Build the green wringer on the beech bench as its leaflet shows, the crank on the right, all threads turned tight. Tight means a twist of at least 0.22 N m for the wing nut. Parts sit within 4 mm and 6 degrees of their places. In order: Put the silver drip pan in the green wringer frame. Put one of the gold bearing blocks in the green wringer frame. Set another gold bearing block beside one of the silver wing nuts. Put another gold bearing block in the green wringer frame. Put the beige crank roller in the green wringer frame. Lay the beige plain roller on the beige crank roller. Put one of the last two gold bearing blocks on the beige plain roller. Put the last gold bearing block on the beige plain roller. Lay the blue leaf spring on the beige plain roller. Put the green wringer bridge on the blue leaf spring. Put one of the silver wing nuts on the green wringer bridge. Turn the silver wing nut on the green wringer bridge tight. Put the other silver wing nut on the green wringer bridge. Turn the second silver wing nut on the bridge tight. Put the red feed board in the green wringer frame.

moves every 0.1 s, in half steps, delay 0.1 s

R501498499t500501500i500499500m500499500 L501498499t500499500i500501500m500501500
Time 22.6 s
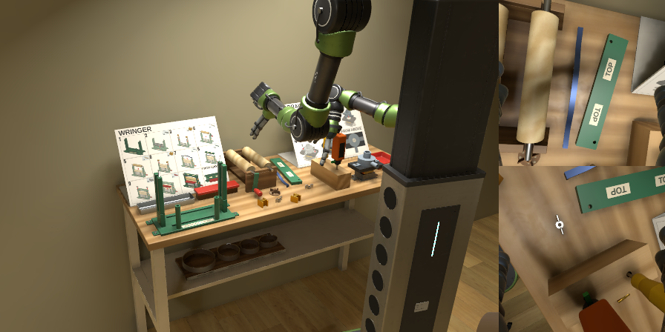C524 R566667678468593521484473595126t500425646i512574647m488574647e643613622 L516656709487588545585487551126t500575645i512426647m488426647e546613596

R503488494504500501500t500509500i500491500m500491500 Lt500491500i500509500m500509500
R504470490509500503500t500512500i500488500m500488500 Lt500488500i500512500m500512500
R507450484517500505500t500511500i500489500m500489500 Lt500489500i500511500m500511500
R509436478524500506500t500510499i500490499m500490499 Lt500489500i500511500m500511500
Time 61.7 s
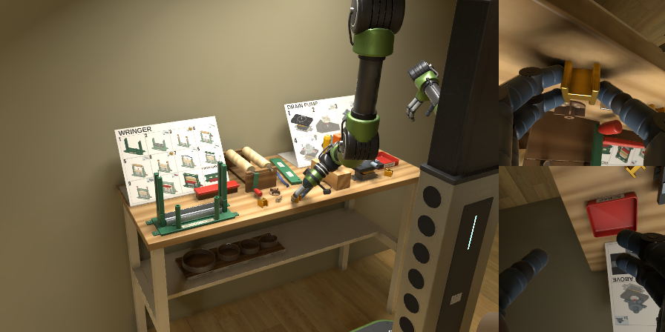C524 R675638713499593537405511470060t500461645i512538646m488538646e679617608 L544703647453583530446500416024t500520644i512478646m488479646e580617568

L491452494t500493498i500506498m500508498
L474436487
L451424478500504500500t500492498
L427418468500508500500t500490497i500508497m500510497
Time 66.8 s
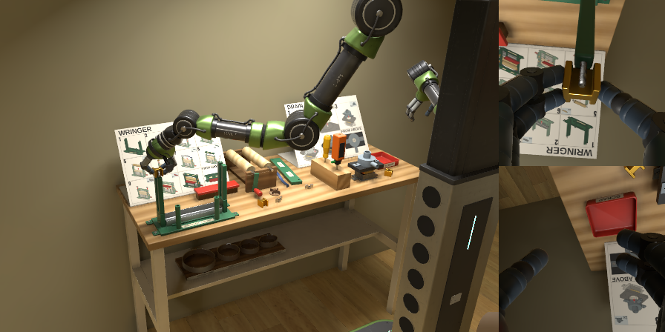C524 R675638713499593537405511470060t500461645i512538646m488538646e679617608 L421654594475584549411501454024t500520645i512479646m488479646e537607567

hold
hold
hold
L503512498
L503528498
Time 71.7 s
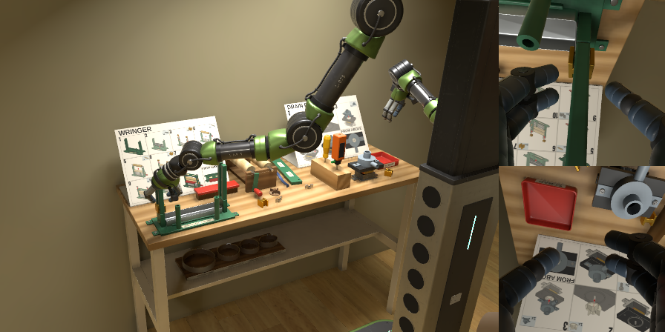C524 R641641712485596523435508424036t500474645i512526646m488526646e677618616 L425674586475584548412500453040t500529645i512472646m488472646e540609565

R396572501489428495500 L510474486
R403584501491426494500i500501500m500501500
R411594501493428493500
R415598500492428491500
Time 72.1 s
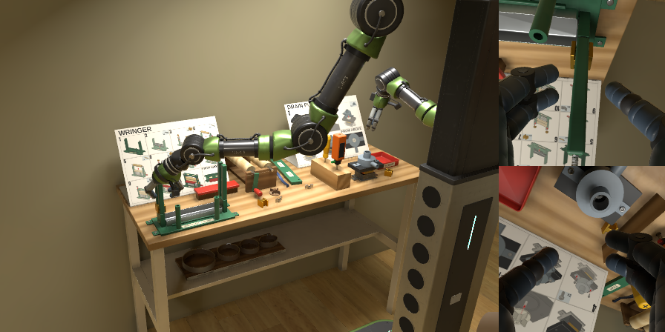C524 R623653712483598509473504404041t500470646i512529647m488529647e674617620 L427670584475584548411500454040t500529645i512472646m488472646e542610564

R418600501494430492500
R418600501494434492500
R421598501497440492500
R425594501497446492500
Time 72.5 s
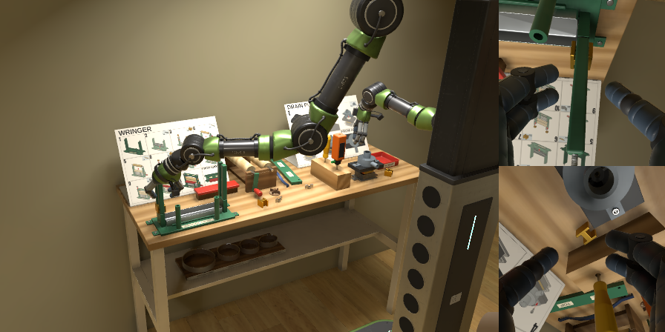C524 R608670712487599498512500401041t500470646i512528647m488528647e669617627 L427670584475584548411500454040t500529645i512472646m488472646e542610564

R434584499500454493500
R447572500499464496500
R466556499501476497500
R480542499
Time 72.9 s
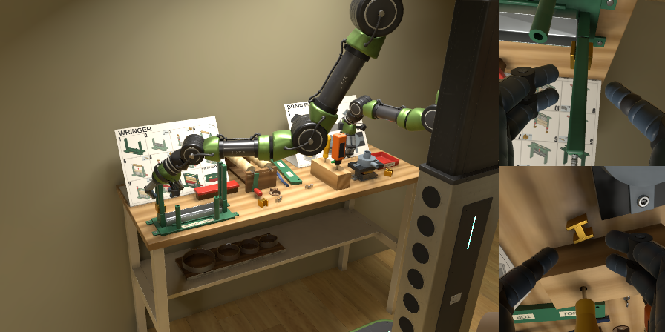C524 R597684712493600495537498407041t500470646i512528647m488528647e662615634 L427670584475584548411500454040t500529645i512472646m488472646e542610564

R492530498
R496520498
hold
hold
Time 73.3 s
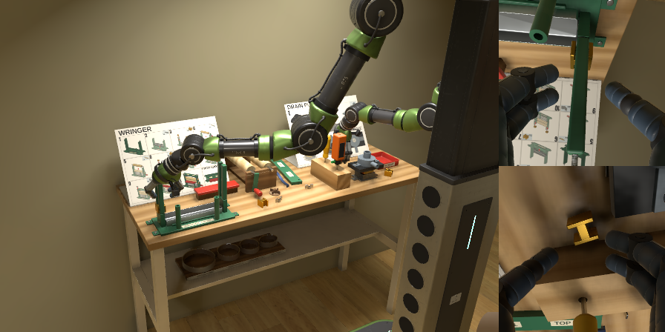C524 R595689712493600495540498408041t500470646i512528647m488528647e661614635 L427670584475584548411500454040t500529645i512472646m488472646e542610564

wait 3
R504498499
hold
R506500501
hold
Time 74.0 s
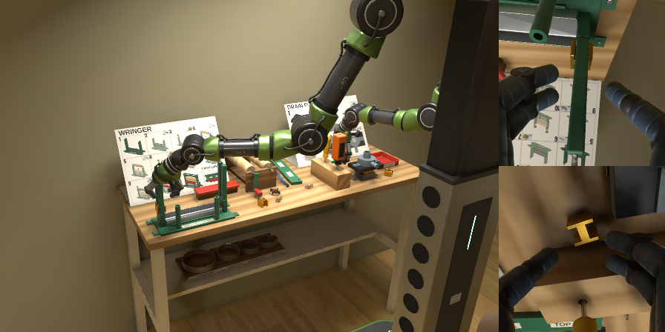C524 R595690712493600495540498408041t500470646i512528647m488528647e661614635 L427670584475584548411500454040t500529645i512472646m488472646e542610564

hold
R502498499
hold
Ri500501500m500501500
R502502499500496500500t500499500
R502508499499492498500
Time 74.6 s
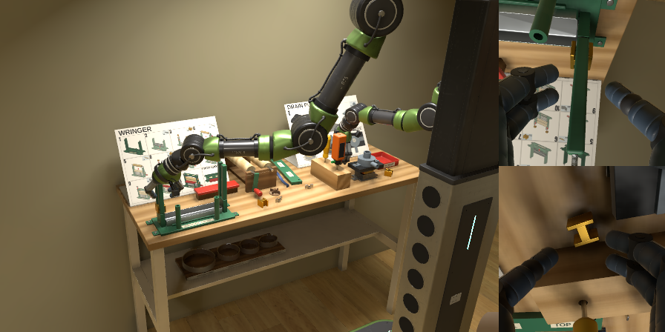C524 R595690712493600495541498409042t500470646i512529647m488529647e661614635 L427670584475584548411500454040t500529645i512472646m488472646e542610564

R499522498498488494500
R498536497497486492500 L503498501
R497550495498488494500
R498556494
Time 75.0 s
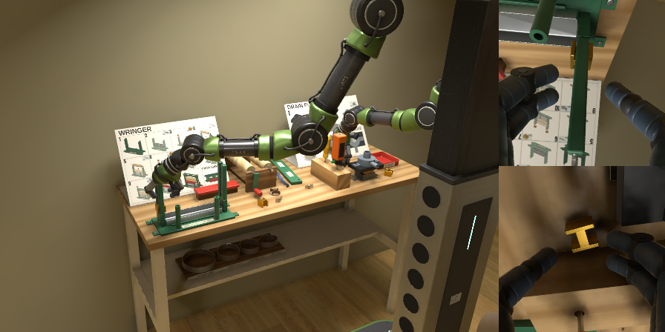C524 R594695712497600493547495412043t500469646i512529647m488529647e659613637 L427670584475584548411500454040t500529645i512472646m488472646e542610564

R501552494
R502538496
R503524498
hold
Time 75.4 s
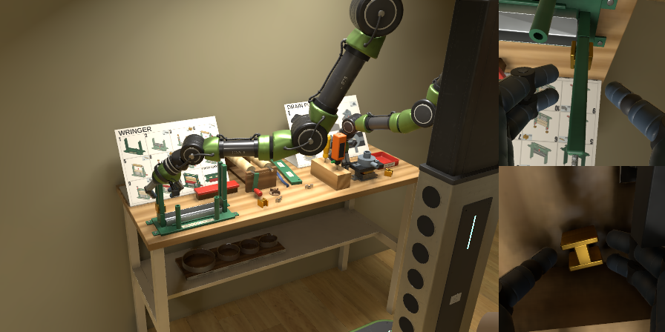C524 R594703711498600493548495412043t500469646i512529647m488529647e657613639 L427670584475584548411500454040t500529645i512472646m488472646e542610564

hold
hold
Rt500501500i500499500m500499500
Rt500509500i500490500m500490500
Rt500512500i500488500m500488500
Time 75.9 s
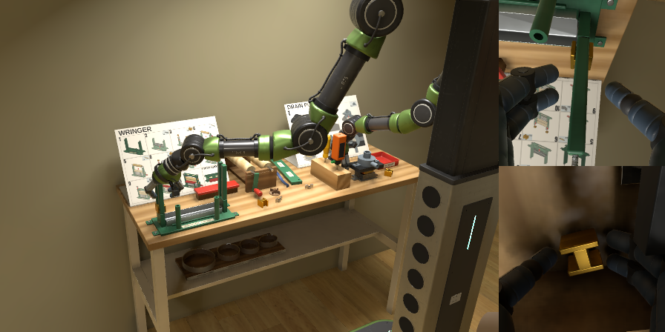C524 R594703711498600493548495412039t500471646i512527647m488527647e657612639 L427670584475584548411500454040t500529645i512472646m488472646e542610564

Rt500512500i500488500m500488500
Rt500512500i500488500m500501500
Rt500502499i500499499m500498499
Rt500504497i500498498m500495498
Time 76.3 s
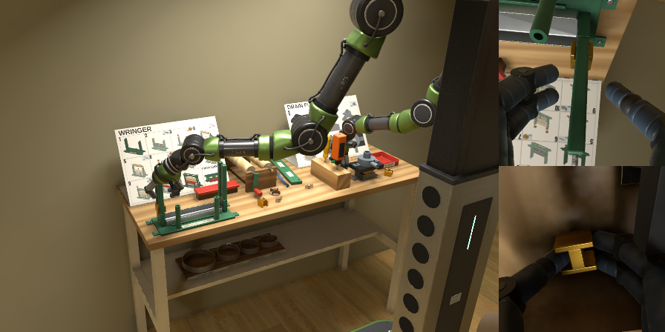C524 R594703711498600493548495412020t500482646i512517648m488521647e657612639 L427670584475584548411500454040t500529645i512472646m488472646e542610564

Ri500497497
R502498499m500496499
Rt500505498i500496498m500496498
Rt500507497i500495498m500495498
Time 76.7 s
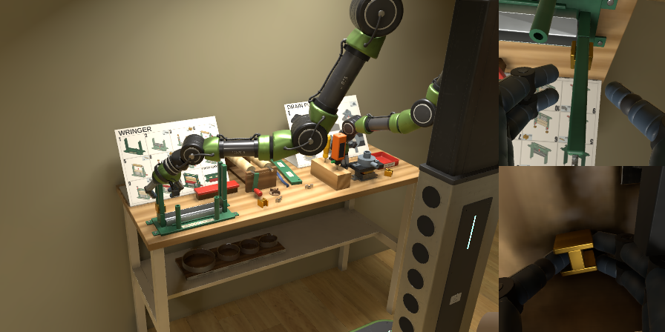C524 R594703711498600493548495412019t500482644i512517646m488519646e657612639 L427670584475584548411500454040t500529645i512472646m488472646e542610564

R502492499
R502484499t500508497i500494498m500493498
R502482499
hold
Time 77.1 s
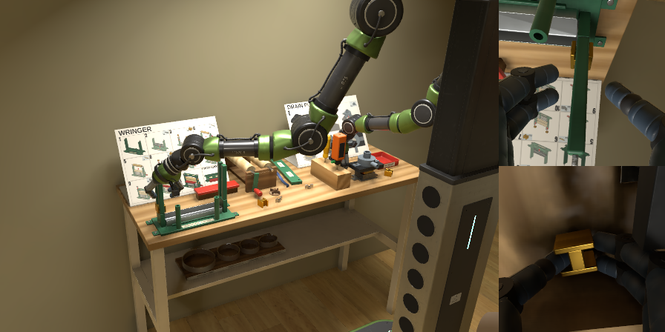C524 R594702711498600493548495412018t500483644i512517646m488518646e657613639 L427670584475584548411500454040t500529645i512472646m488472646e542610564

R503492501t500507498
Rt500509497i500492498m500492498
R503496501t500510496m500491497
Rt500512496i500491497m500490497
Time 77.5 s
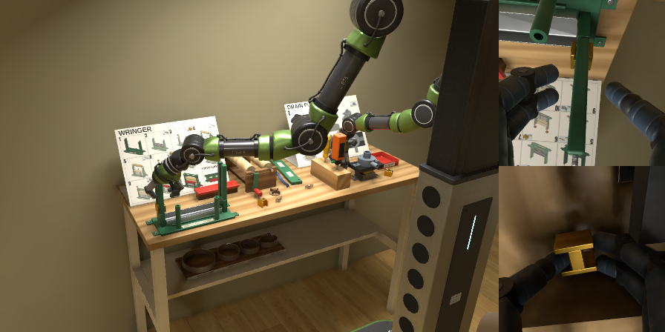C524 R594701711498600493548495412017t500483644i512516646m488518646e657613639 L427670584475584548411500454040t500529645i512472646m488472646e542610564

R503492498
R503474498i500490497
R504450499499500498500
R503418501
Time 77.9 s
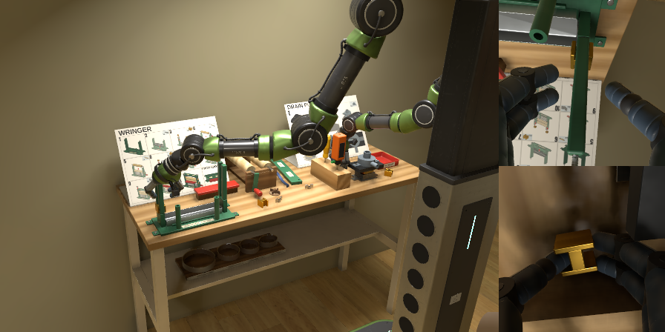C524 R594698711498600493548495412017t500483644i512516646m488518646e658613638 L427670584475584548411500454040t500529645i512472646m488472646e542610564

R503396501
R502378499
R503370498
R502364499
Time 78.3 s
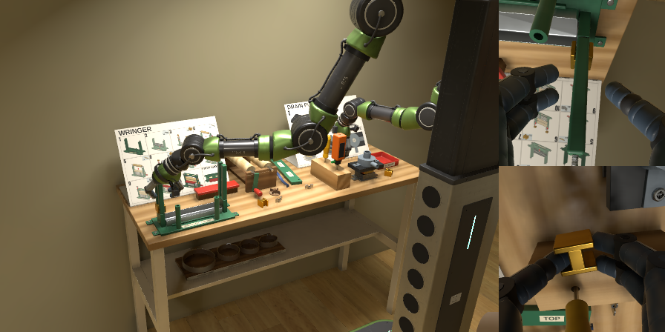C524 R594679711498600493548495412017t500483644i512516646m488518646e661614635 L427670584475584548411500454040t500529645i512472646m488472646e542610564

R500366500
R490366502
R473372504
R444390507498498501500
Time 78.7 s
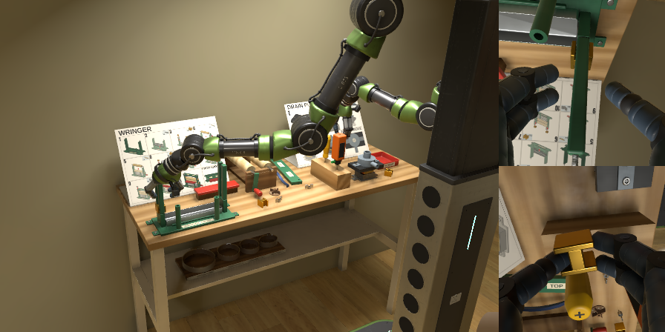C524 R593657711498600493548495412017t500483644i512516646m488518646e659614636 L427670584475584548411500454040t500529645i512472646m488472646e542610564

R416414509
R392446502
R385472485
R399488448
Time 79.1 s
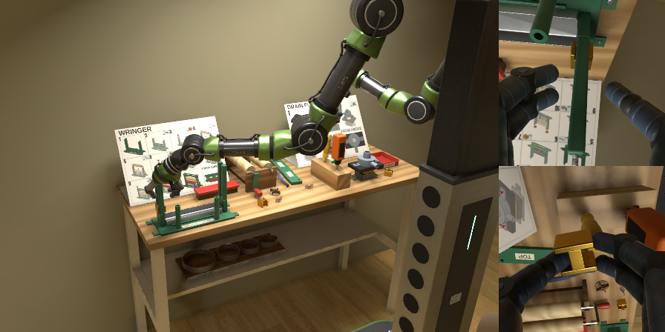C524 R576646712498600492549494413017t500483644i512516646m488518646e648609643 L427670584475584548411500454040t500529645i512472646m488472646e542610564

R425494413500498500500
R458496386
R483498370
R499498365
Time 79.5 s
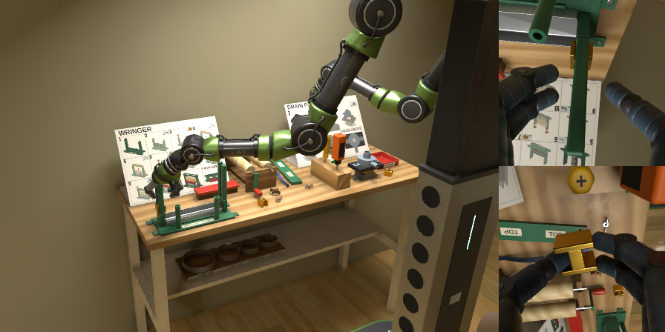C524 R566645695498600492549494413017t500483644i512516646m488518646e646610637 L427670584475584548411500454040t500529645i512472646m488472646e542610564

R504502366
R507514369
R507532376500498500500
R505560392
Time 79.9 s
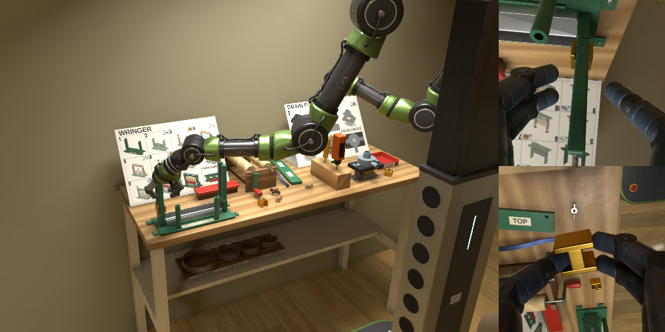C524 R567648673498600493549495413017t500483644i512516646m488518646e653614627 L427670584475584548411500454040t500529645i512472646m488472646e542610564

R506586413
R505610443
R506622469
R505630487
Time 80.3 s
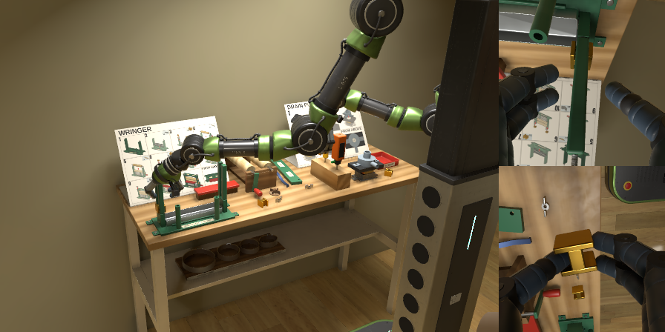C524 R567664662499600493550494414017t500483644i512516646m488518646e658616623 L427670584475584548411500454040t500529645i512472646m488472646e542610564

R504630495
R502630496
R503622498t500511496i500490496m500489496
R503608498
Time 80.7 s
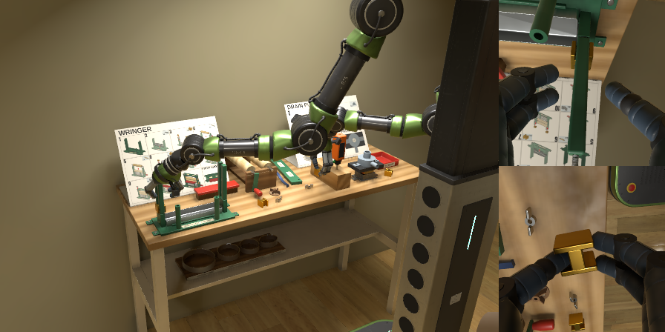C524 R567687661499600492550494414017t500483644i512516646m488518646e658615623 L427670584475584548411500454040t500529645i512472646m488472646e542610564

R503590498
R504568499
R502548499
R503532501
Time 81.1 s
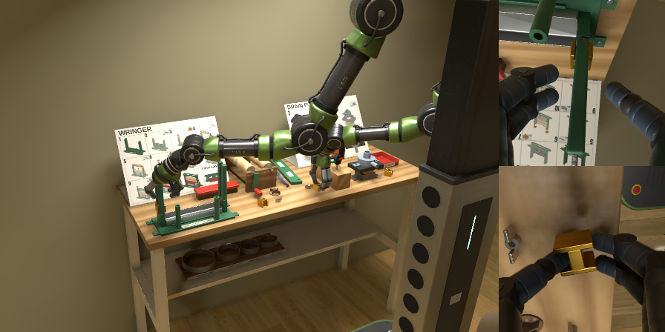C524 R567700661499600492550494414017t500483644i512516646m488518646e655615624 L427670584475584548411500454040t500529645i512472646m488472646e542610564

R502520499
hold
R502504499
hold
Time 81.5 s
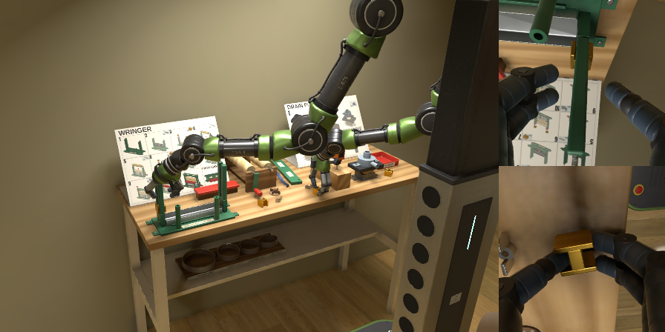C524 R567703661498600493550494414017t500483644i512516646m488518646e653614624 L427670584475584548411500454040t500529645i512472646m488472646e542610564

R503498501
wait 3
Rt500508498i500493498m500492498
Rt500502499i500498499m500498499
Rt500499500i500501500m500501500
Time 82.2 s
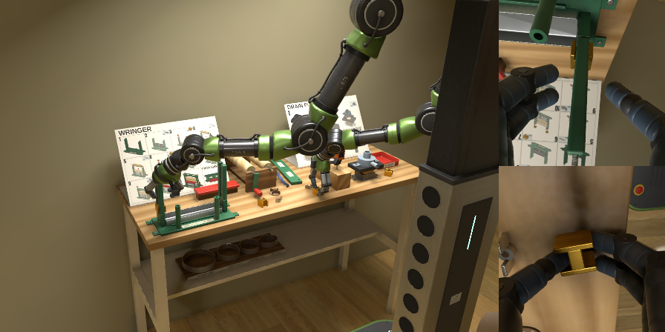C524 R567703661498600493550494414017t500482645i512516646m488518646e653614624 L427670584475584548411500454040t500529645i512472646m488472646e542610564

Rt500498500i500502500m500503500
Rt500497500i500504500m500504500
Rt500496500i500506500m500504500
Rt500487500i500512500m500510500
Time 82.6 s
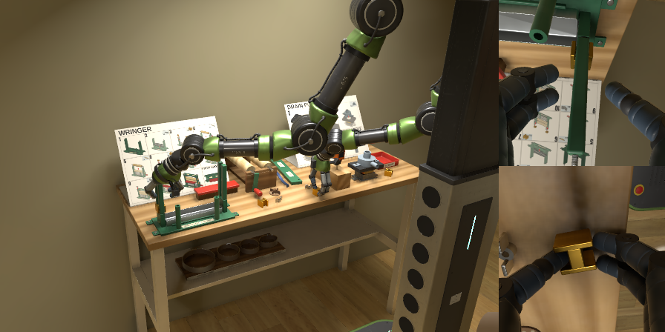C524 R567703661498600493550495414023t500479645i512519646m488521646e653614624 L427670584475584548411500454040t500529645i512472646m488472646e542610564

Ri500511500m500509500
hold
Rt500497500m500504500
L507496500
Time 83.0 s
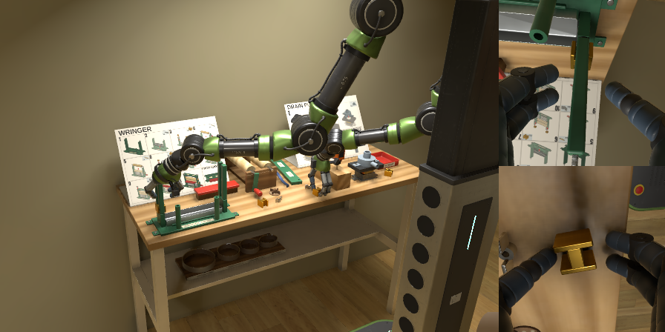C524 R567703661498600493550495414045t500468645i512530646m488530646e653614624 L427670584475584548411500454040t500529645i512472646m488472646e542610564

R503488501 L526494499497496499500
R503476501 L552492501494490499500
R504458502 L580488500490484500500
R506440501 L604486503487478499500
